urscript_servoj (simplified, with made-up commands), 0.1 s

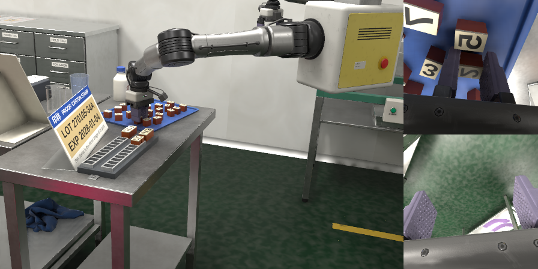R joints 102 27 -89 88 100 -97 62, 561 -108 301, 0 0 -100, 0 -100 0, 94. L joints 78 82 -102 91 88 -66 31, 417 586 32, 0 0 -100, -38 93 0, 26. Torso joints 337. Base. Camera -1077 1242 572, 80 -50 -35, -51 -86 5
right: servoj([1.7735, 0.4735, -1.5525, 1.5358, 1.7478, -1.6870, 1.0744])
right: rq_move(0)
left: servoj([1.3687, 1.4346, -1.7855, 1.5834, 1.5307, -1.1555, 0.5471])
left: rq_move(184)
set_torso([0.337])
set_base([0.000, 0.000, 0.0000])

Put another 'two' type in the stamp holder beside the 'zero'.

left: servoj([1.3740, 1.4389, -1.7802, 1.5880, 1.5311, -1.1666, 0.5465])
left: rq_move(194)
set_base([0.000, 0.000, 0.0002])
